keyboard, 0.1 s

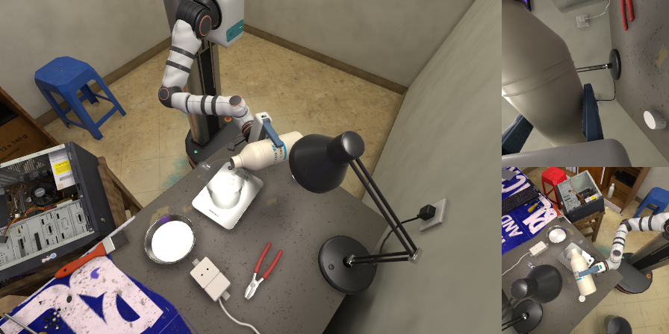R 95 609 409, 46 0 -89, -13 99 -7, 77. Camera 1515, 4 84 53, 100 -5 0

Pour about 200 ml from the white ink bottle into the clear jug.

> x10
